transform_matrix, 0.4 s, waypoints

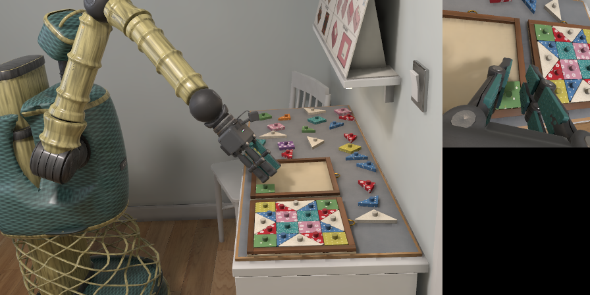R 769 -399 79, 67 -14 -73, -20 -98 0, 25. Base. Camera 904 -1588 629, -19 91 -37, 98 17 -9
matrix: 0.716 -0.204 0.667 0.769 -0.149 -0.979 -0.139 -0.399 0.681 0.000 -0.732 0.079; gripper: 0.025
base: 0.000 0.000 0.000

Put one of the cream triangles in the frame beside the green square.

matrix: 0.768 -0.234 0.596 0.903 -0.184 -0.972 -0.144 -0.464 0.613 0.001 -0.790 0.091
